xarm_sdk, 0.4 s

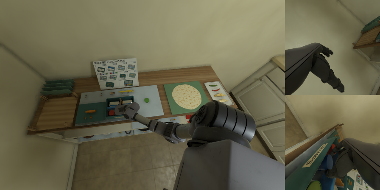R 532 -276 79, 39 -28 -88, 72 69 10, 31, tips 13 13 124, 23 73 126, 5 45 63, -12 42 56, -28 40 51. L 386 238 296, 52 30 -80, -83 -7 -56, 96, tips 15 12 123, 26 -105 124, 5 -106 125, -16 -106 122, -40 -102 103. Base. Camera 191 -60 953, 23 -45 -86, -89 -46 0
right.set_servo_cartesian([532.0, -276.1, 79.2, 173.4, 28.1, 130.5])
right.set_gripper_position(274)
right.move_thumb(13.4, 12.8, 124.2)
right.move_index(22.8, 72.5, 125.6)
right.move_middle(5.0, 45.0, 63.1)
right.move_ring(-11.7, 42.4, 55.7)
right.move_little(-27.7, 39.8, 50.8)
left.set_servo_cartesian([385.8, 237.9, 296.2, -145.2, 12.2, -77.1])
left.set_gripper_position(850)
left.move_thumb(15.0, 12.0, 123.1)
left.move_index(25.9, -105.4, 124.4)
left.move_middle(5.0, -106.2, 125.3)
left.move_ring(-16.1, -106.3, 121.7)
left.move_little(-39.7, -102.0, 103.2)
base.move(0.0, 0.0, 0.0)

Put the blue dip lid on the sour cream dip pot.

right.set_servo_cartesian([531.9, -277.7, 78.3, 173.4, 28.1, 131.0])
right.set_gripper_position(139)
right.move_thumb(15.9, 25.5, 123.0)
right.move_index(21.8, 62.0, 123.2)
right.move_middle(5.0, 45.1, 63.1)
right.move_ring(-11.6, 42.1, 56.3)
right.move_little(-27.4, 39.9, 50.7)
base.move(0.1, 0.0, 0.0)
